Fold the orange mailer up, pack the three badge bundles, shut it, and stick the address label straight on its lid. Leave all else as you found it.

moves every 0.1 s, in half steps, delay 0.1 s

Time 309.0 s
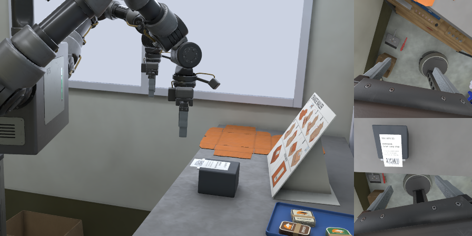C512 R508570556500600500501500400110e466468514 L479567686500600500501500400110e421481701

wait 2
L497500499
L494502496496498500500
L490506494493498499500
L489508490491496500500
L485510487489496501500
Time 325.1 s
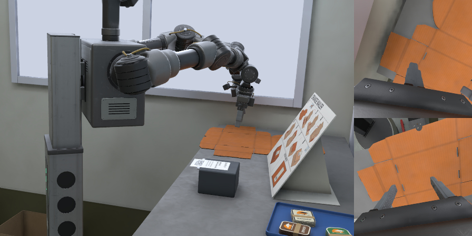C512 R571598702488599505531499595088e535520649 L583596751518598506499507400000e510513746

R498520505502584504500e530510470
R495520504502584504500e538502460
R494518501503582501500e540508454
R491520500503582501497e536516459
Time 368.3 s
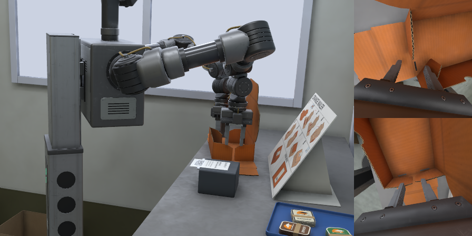C512 R558602637498600501600502496042e561506582 L552612697500598479458481411058e509523750

L482502484
L500502500
L528502531
R503522496498502501500 L549502561500498500492
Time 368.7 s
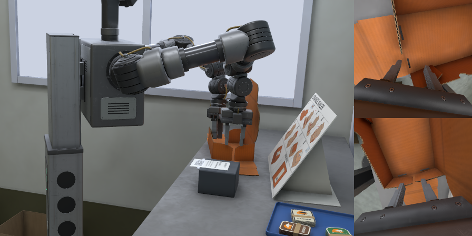C512 R558602637498600501600502496042e561506581 L550612696500598479458481411059e509523750

L541500576507488501500
L519498573514478502481
R501522497 L502496561519470502500e494480505
L499494554519468502485
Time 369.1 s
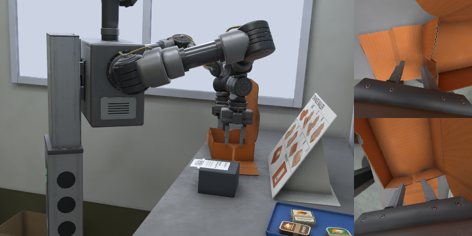C512 R558602637498600501600502495042e561506582 L555611708501599485467486406040e508522752

L496496553519468502500
L498494556519468502486
L503496567519470502500
L512494576515476504492
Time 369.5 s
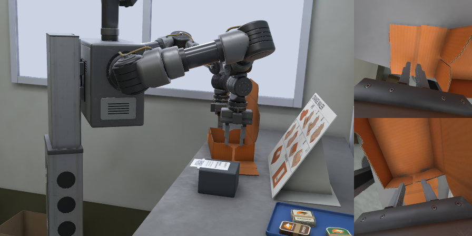C512 R558602637498600501600502495042e561506582 L554610719502600498490498401014e507519754

L525498585508486503500
L534506586505494502495
L528532564511498499500
L515550533515500499500e518524478
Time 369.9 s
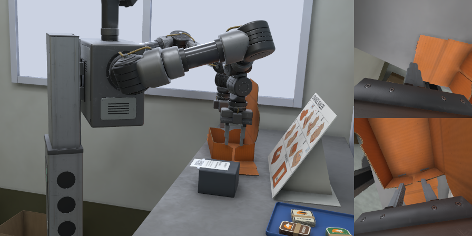C512 R558602637498600500600502495042e561506582 L559611737500600506499506400000e506520754

L507546510513502500500e514520482
L505526502e508512489
L504516500e503506496
L502514499
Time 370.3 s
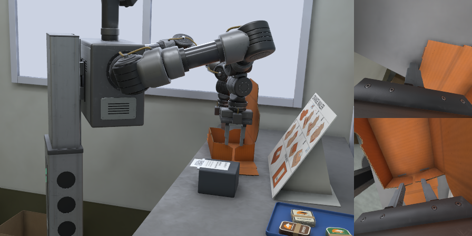C512 R558602637498600501600502495042e561506582 L560617739500599512498512401000e508523752

L504510498
hold
hold
L502506495
L500506491
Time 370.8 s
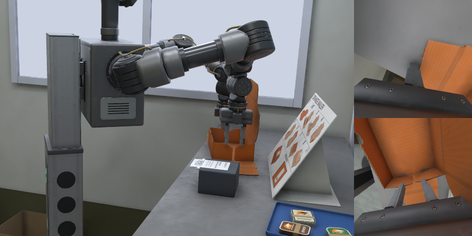C512 R558602637498600501600502495042e561506582 L560618739500599512498512401000e509523751

L499506485498500501500
L500506482
L500506482498498501500
L501504484
